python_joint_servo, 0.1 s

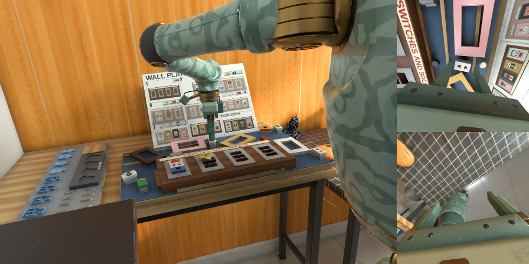R joints 74 47 -81 101 109 -105 86, 465 -242 113, 0 0 -100, 0 -100 0, 110. L joints 83 66 -101 87 109 -81 144, 455 439 67, 0 1 -100, 99 14 0, 48. Torso joints 400. Base. Camera -437 348 408, 93 14 -34, 12 -99 -8
right.servo_j([1.299, 0.828, -1.412, 1.755, 1.900, -1.834, 1.493])
right.gripper.move(0.110)
left.servo_j([1.446, 1.146, -1.763, 1.523, 1.901, -1.418, 2.512])
left.gripper.move(0.048)
torso.move(0.400)
base.move(0.000, 0.000, 0.000)

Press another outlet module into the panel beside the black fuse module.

left.servo_j([1.446, 1.145, -1.763, 1.522, 1.901, -1.417, 2.511])
